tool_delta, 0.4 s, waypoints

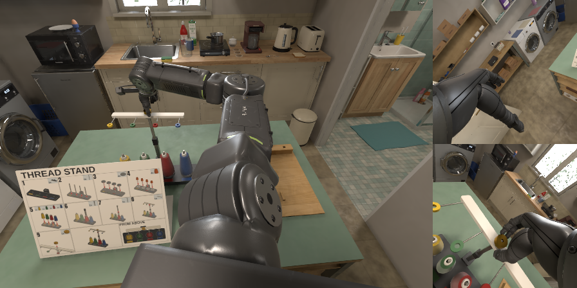R -253 415 642, -4 100 -2, -35 0 94, 34, tips 12 16 104, 20 62 105, 5 63 106, -8 34 51, -18 33 47. L -416 146 -172, 0 100 0, 99 0 -17, 81, tips 13 10 103, 18 -89 104, 3 -90 105, -11 -90 102, -24 -88 86. Base. Head -80 42. Camera 727, 0 67 74, 100 0 0

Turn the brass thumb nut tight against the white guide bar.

R500501500496482411501t500500500i500500500m500500500r500500503l500500501 L500499500 B500500500
